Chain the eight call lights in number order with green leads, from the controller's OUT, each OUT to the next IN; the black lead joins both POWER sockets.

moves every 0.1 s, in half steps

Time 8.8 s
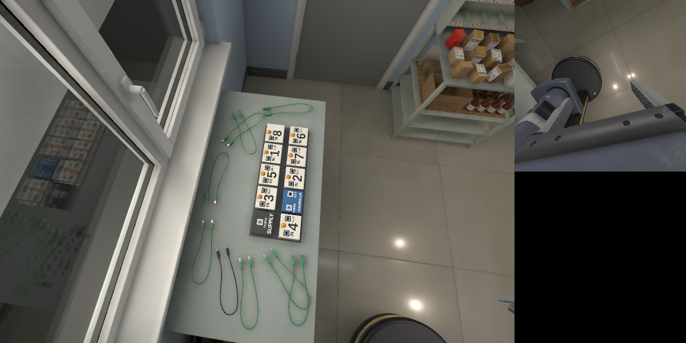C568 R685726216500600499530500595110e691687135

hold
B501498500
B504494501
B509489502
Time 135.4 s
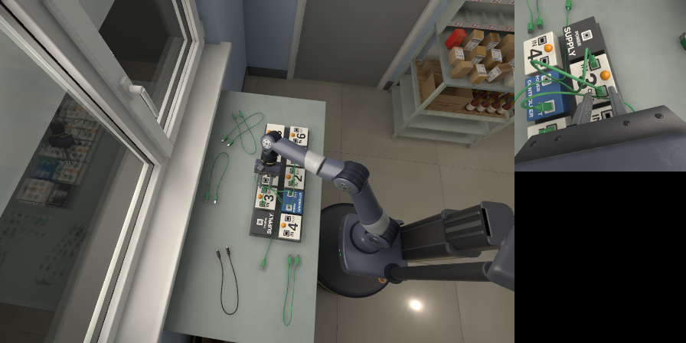C568 R510776340490582443401498515032e583710327

R505434538508506514500
R507410544514508519500
R508396546517510522500
R507400538517508520500
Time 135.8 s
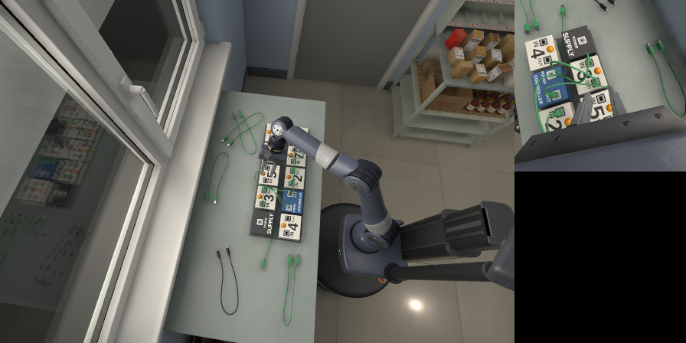C568 R511756349475585453404482520032e591704326

R506418527513504517500
R503442516510502512500
R503464510507502508500
R501484504
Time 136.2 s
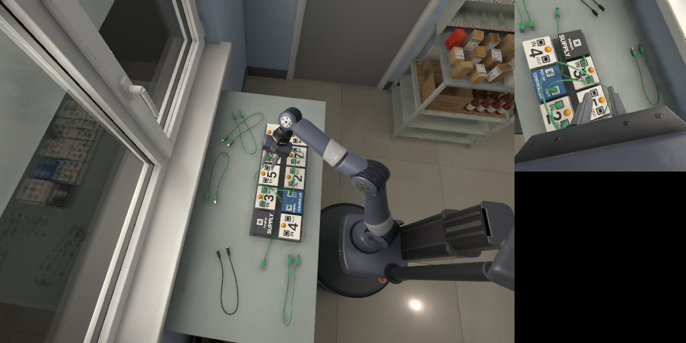C568 R511745353467585459406473520032e596701324

hold
R500500500
hold
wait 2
R502490493
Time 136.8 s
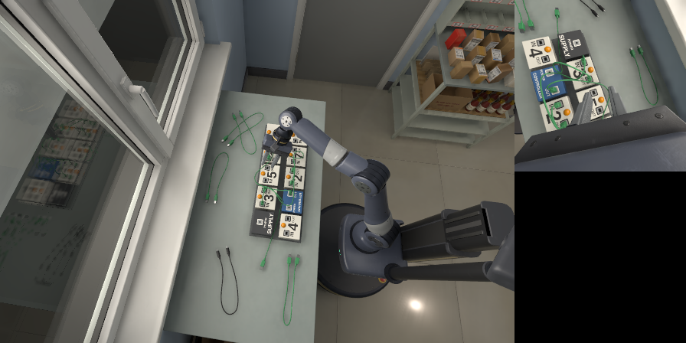C568 R511745353467585459406474520032e596701324

R503478482498502501500
R502460466494510495500
R502448451489518491500
R502446439483530486500
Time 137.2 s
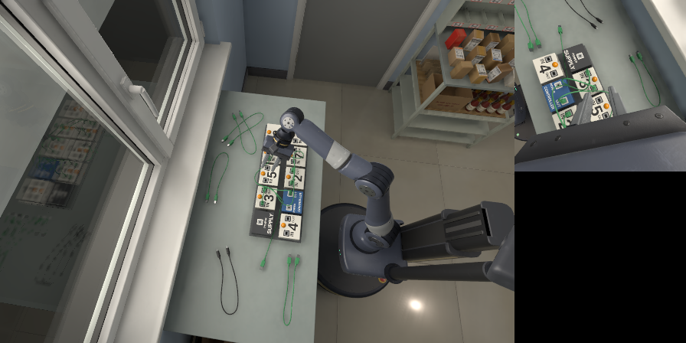C568 R511736345467584458407479531032e597699321

R503450432477540480500
R503460434474546476500
R501470441472546475500
R502478443472546475500
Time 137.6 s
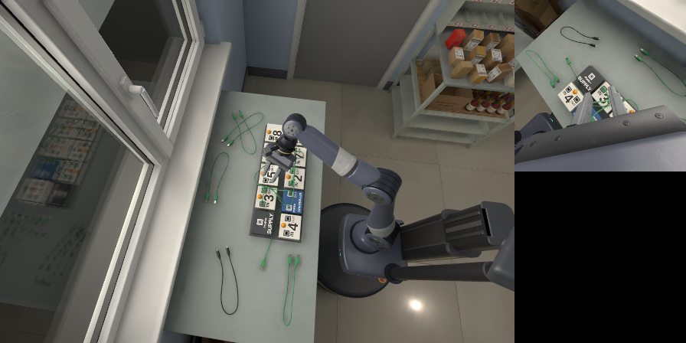C568 R511728331466582453422504562032e601696314

R502484443473546473500
R503486441473546473500
R502490445473544473500
R502494443472544471500
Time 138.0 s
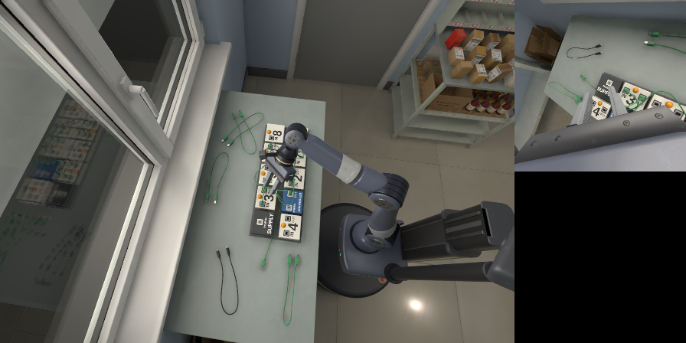C568 R511726318466579449451532581032e604693309

R502498443474544470500
R504502443474544470500
R504504443474544468500
R502508445476544468500
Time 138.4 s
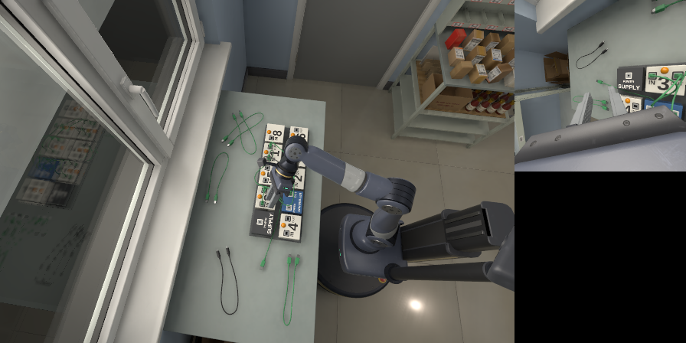C568 R512727306467577445489555583032e608691305

R502512445476542468500
R503518447476544468500
R501522449476542468500
R501524449475542466500
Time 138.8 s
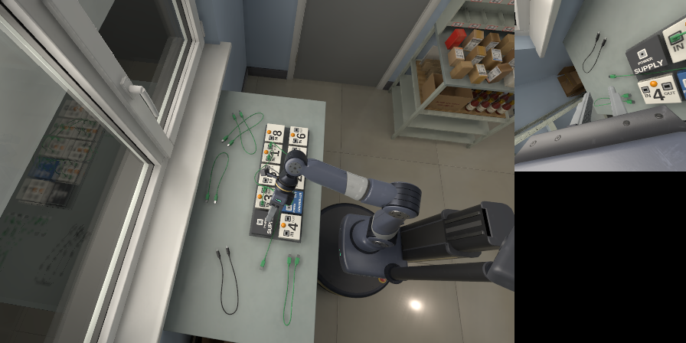C568 R512731294468575442530566569032e611690301

R501528454477542465500
R502532458477542465500
R502534460477542465500
R501540462476542463500
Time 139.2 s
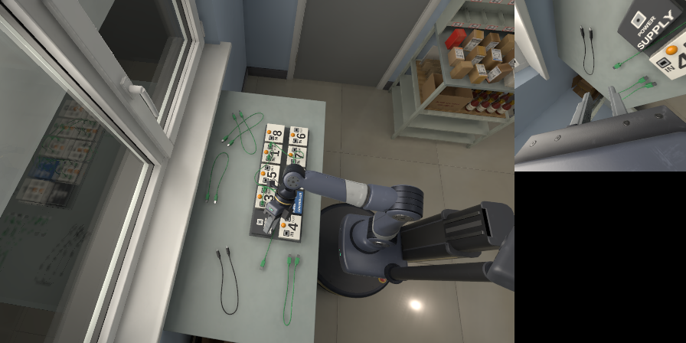C568 R512739284469573440566563542032e612689298

R500542466479542465500
R501544470479542465500
R502542472479540465500
R500546473478540463500
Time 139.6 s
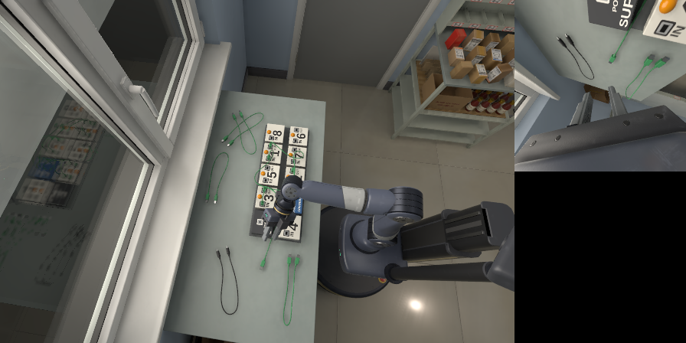C568 R512748278470572438589545509032e611689297

R501548475480540462500
R501552475480542462500
R501556475482542462500
R500572471482540462500
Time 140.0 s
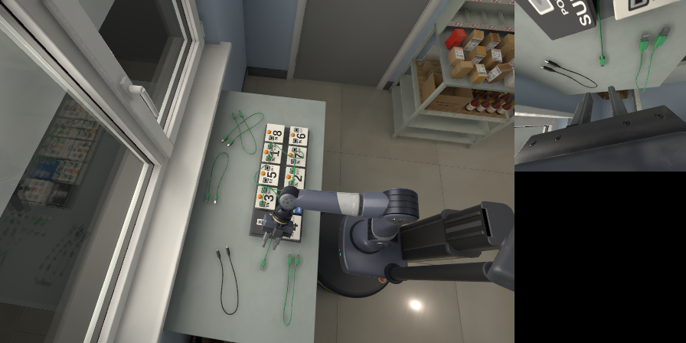C568 R512761272471572437595517475032e608690297

R499584469483536465500
R497586470489524476500
R497574476495512489500
R497554484
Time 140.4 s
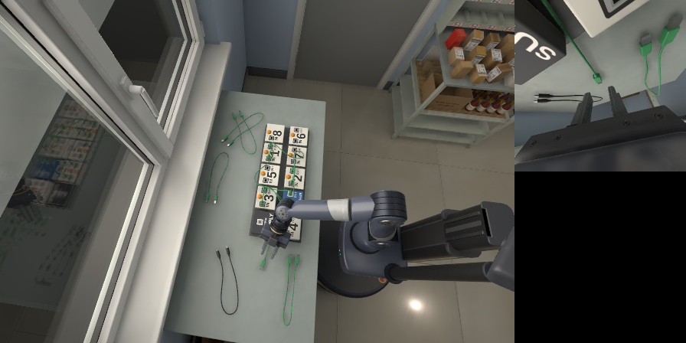C568 R511778266472572436592500460032e601693296

R497532490500502500500
R499514496
hold
hold
hold
